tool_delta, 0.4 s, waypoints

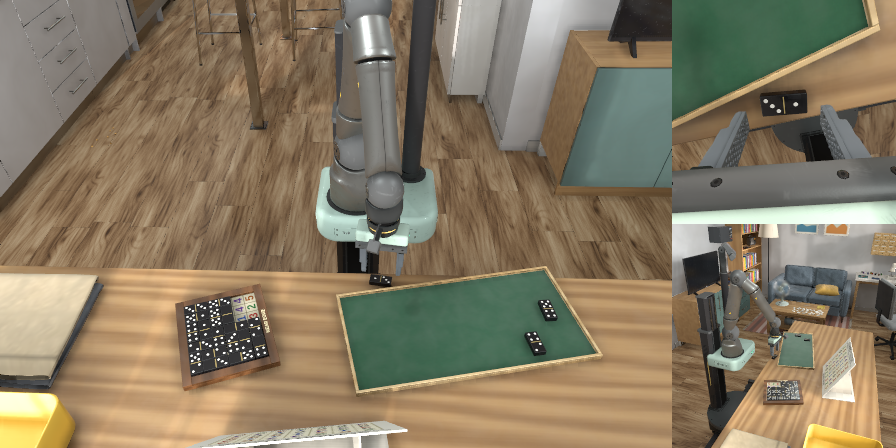R 81 860 820, 0 100 0, -98 0 20, 67. Base. Camera 912, -2 66 75, 100 3 0

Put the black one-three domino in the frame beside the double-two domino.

R501500533500500500500
